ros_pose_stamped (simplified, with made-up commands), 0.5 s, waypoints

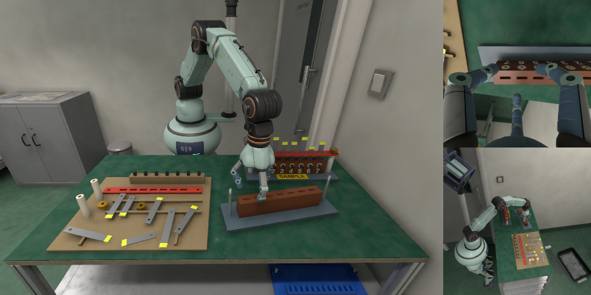R 557 261 100, 1 1 -100, 32 95 1, 72, tips 0 -44 147, 38 22 147, -38 22 147. Base. Camera 1040 156 493, -88 1 -47, 1 100 0
pose: {position: {x: 0.5565, y: 0.2606, z: 0.0997}, orientation: {x: 0.163, y: 0.987, z: 0.003, w: 0.003}}
gripper: {position: 0.0716}
thumb: {thumb_x: 0.0000, thumb_y: -0.0439, thumb_z: 0.1465}
index: {index_x: 0.0378, index_y: 0.0220, index_z: 0.1466}
middle: {middle_x: -0.0378, middle_y: 0.0220, middle_z: 0.1466}
base: {forward: 0.0000, left: 0.0000, turn_left: 0.000}

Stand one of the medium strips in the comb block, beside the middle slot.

pose: {position: {x: 0.5606, y: 0.2529, z: 0.0447}, orientation: {x: 0.166, y: 0.986, z: 0.000, w: 0.003}}
gripper: {position: 0.0717}
thumb: {thumb_x: 0.0000, thumb_y: -0.0437, thumb_z: 0.1465}
index: {index_x: 0.0380, index_y: 0.0223, index_z: 0.1466}
middle: {middle_x: -0.0381, middle_y: 0.0223, middle_z: 0.1466}
